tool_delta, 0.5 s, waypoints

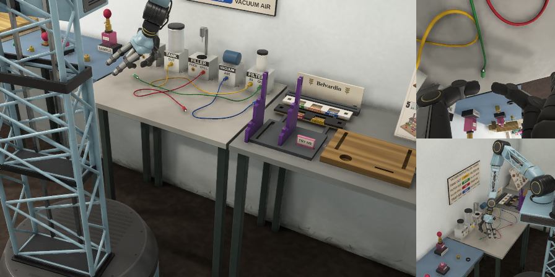R -271 769 1840, -32 91 26, -79 -10 -61, 20, tips 0 -23 158, 30 124 157, 0 21 160, -30 125 157. Camera 830, 1 52 86, 100 -3 0

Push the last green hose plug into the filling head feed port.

R516498546507498517483t500505498i500498502m500491496r500497502
